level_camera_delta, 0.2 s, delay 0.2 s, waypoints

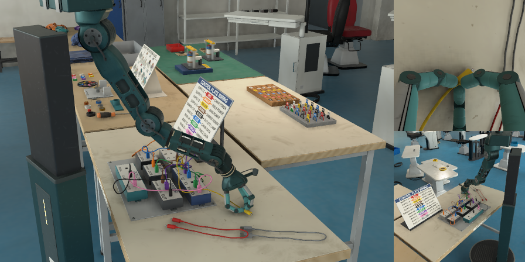R 182 918 1485, 38 82 -43, -37 -29 -88, 7, tips 0 -12 135, 10 6 134, -11 6 135. Base. Camera 1744, 0 37 93, 100 0 0

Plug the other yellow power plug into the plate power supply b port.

R500480500500500500496t500504498i500500502m501499500 B500500500
